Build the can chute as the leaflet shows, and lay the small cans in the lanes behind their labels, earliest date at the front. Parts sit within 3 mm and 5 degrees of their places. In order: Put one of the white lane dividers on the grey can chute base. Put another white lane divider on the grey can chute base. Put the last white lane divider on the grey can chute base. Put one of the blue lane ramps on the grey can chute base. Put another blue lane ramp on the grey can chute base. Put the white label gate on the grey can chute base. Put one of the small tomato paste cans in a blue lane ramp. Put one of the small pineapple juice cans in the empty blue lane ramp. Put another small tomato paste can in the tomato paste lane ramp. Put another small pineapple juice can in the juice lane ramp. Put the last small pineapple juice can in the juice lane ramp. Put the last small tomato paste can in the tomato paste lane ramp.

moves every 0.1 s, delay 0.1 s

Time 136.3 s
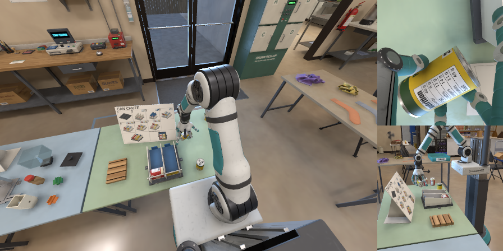C550 R492682382500600501443499582055t500463646i593470643m520529646r480528646l406469644e518543319

R470477449499514500500i497501502r502493498
R469486447499515500500
R469496446499515500500i499500500m498492497
R470504447499514500500
R474512455500512501500
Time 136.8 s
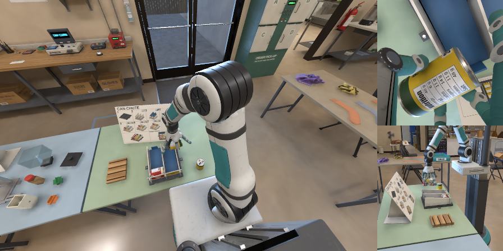C550 R475677354501600500466500594055t500463646i590470645m520528646r480528646l406469644e515536303

R481518465500509501500t500511496i499501500
R490521479499505501500
R496519492499502501500
R500510499
R501502500
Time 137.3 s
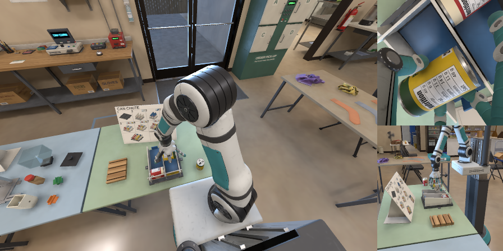C550 R469686344500600500475500597055t500463646i589471645m520528646r480528646l406469644e508538304

hold
hold
R501502499
R500506499500499499500
R500508499
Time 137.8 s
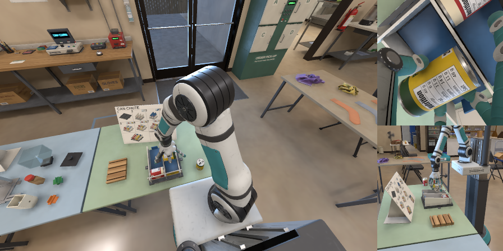C550 R469687344501600500474500597055t500463646i589471645m520528646r480528646l406469644e507539305

R500509500
R501512500m499491498r501492498
R502515499
R501516499
R501515499
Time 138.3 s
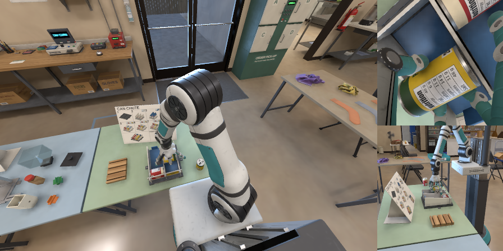C550 R469695344501600500474500597055t500463646i589471645m521528646r480528646l406469644e503543309

R501513500
R502511500
R502508499
R501505499
hold
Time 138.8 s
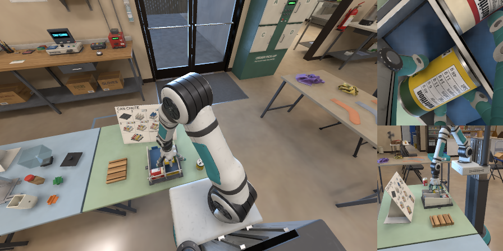C550 R469701344501600500474500597055t500463646i589471645m521528646r480528646l406469644e499546313

hold
hold
R501500499t500506498m499496499r500496499l497499498
Rt500500499m500499500r500500501l499500500
Rt500499500m500501500r500501500
Rm501501500r499501500
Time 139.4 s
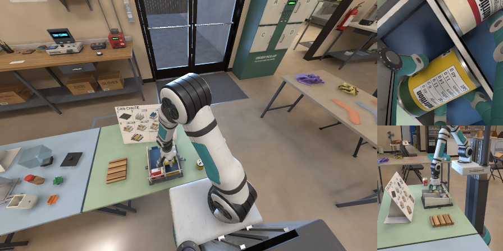C550 R469701344501600500474500597056t500462647i589471645m520528646r480528646l406469644e499547313

Rt500499500
Ri502499499m502501500r498501500
Rt500498500i506498497m503503500r498503500l496499497
R501498500
R501490500l497499498
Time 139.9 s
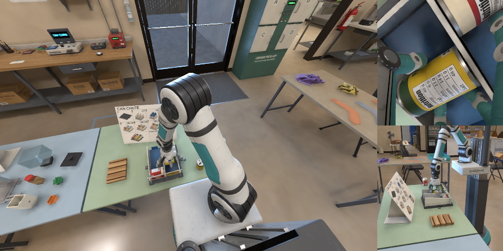C550 R469701344501600500474500597062t500459647i592471644m523531647r478531647l404469642e499547313

R501481499r499501500l498499499
R502473499
R503468500t500501500i507497496l495498496
R509470503500501499500i510496494l493497494
R518476506500503498500i512496492l495498496
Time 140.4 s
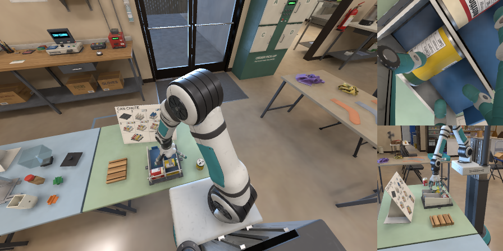C550 R469691345501600500474500597065t500459647i596469641m524532647r477532647l400467640e505541307

R532481511499505496500i510497492l489497491
R544484516499506495500
R552487519500507495500i505498495l492498493
R557490520500508494500l496499497
R559493521500508493500l496499496
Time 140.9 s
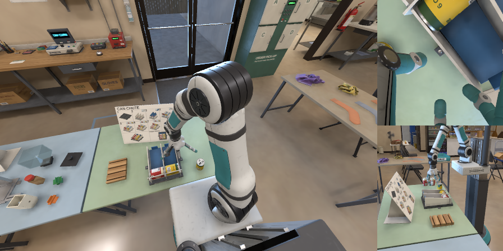C550 R490681352508600499484502599064t500460647i611464631m524532647r477532647l392465634e519535304

R558494522500508493500
R558496522500508493500l496499496
R559497522500508493500
R559499521501508493500i501500500
R559500521501508492500
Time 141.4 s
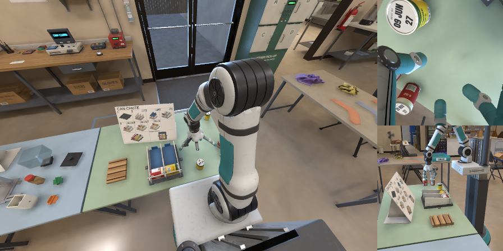C550 R521678364518598496500504600064t500460647i612463629m524532647r477532647l387464629e528535309

R559501522501508492500
R558503522501508493500
R556505521502507493500
R552508519502507493500
R543512515501506494500i502499498
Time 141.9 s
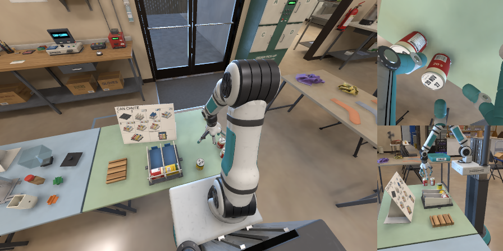C550 R552680375529595494514502599064t500460647i611464631m524532647r477532647l387464629e537540319

R532515511501504496500
R517516506
R506515502501500498500
R501510500
hold
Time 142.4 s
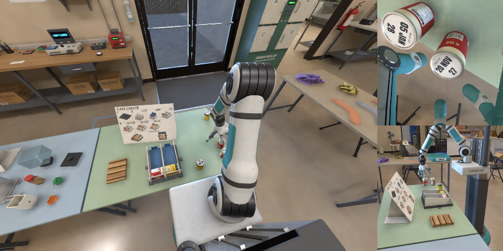C550 R563688379534594493519500598064t500460647i613463629m524532647r477532647l387464629e539545326

hold
hold
R500499499
hold
R499499499
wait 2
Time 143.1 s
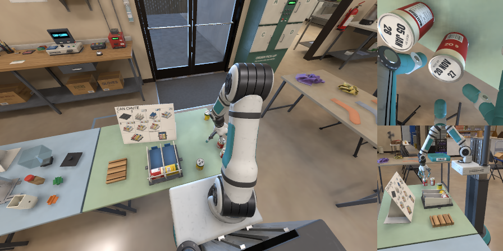C550 R563688379534594493519500598064t500460647i613463629m524532647r477532647l387464629e539545326

hold
R501504499
R501509499500500501500
R500516499
R500521499
R500524499
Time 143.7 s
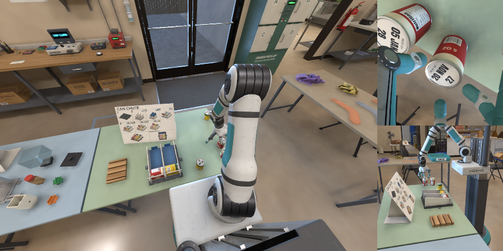C550 R563693379533594493519500598064t500460647i613463629m524532647r477532647l387464629e540549331

R501523499
R501519499501500500500
R500514499
R500507499
hold
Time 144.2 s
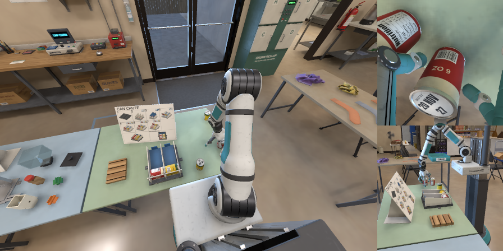C550 R563704379534594493520500598064t500460647i613463629m524532647r477532647l387464629e540554337

hold
hold
R500500499t500504500m498497500r502497500
Rt500507500m496494500r504494500
R501500499t500510500m494492500r506492500
Rt500505500m497496500r503496500
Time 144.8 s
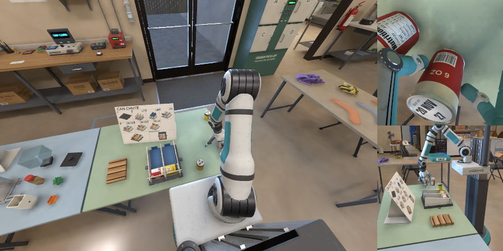C550 R563704379533594494519500598053t500466647i613463629m521528647r480528647l387464629e540554337

Rt500501500m499499500r500499500
Rt500504498i499501501m498497498r502497498l501500501
Rt500507497i496501503m496495497r504494497l505501504
R500498499t500509496i493502506m495493497r505493497l506501505
R500490499i494502505l506502505
R499481499500500501500i494502505l506502505
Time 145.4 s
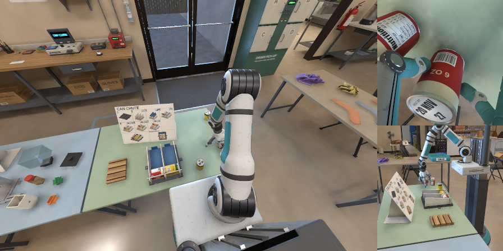C550 R563703379533594494520500598051t500468646i607465634m520527646r480527646l392465633e540553336

R495477498498497506500i494502505l506502505
R491478497496493512500i494502504l506502504
R487484496496490517500i494502504m495494497l506502504
R483490495496489520500i494502504l506502504
R482494495496488521500i493502504l507502504
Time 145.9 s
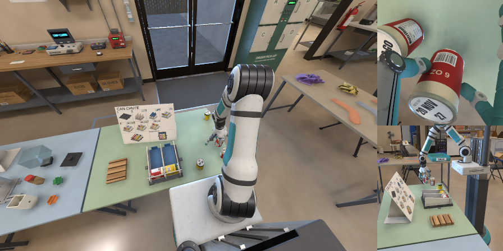C550 R556694377512599491506508600050t500468646i599468640m520527646r480527646l401468640e543546328

R482496495497487522500i493502504l507502504
R481499495499487523500l507502504
R480503494500486525500i496502502r505494497l506502503
R480506495501486525500
R482510496502488523500
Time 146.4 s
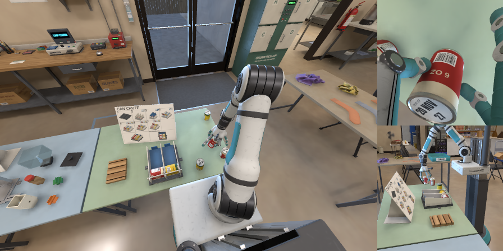C550 R546694375478597488480508598050t500468646i592470644m520527646r480527646l410471645e548547328

R485514496502491518500i498501501
R492518497501495511500
R498520498501498504500
R505516500501499498500
R510510502503500492500
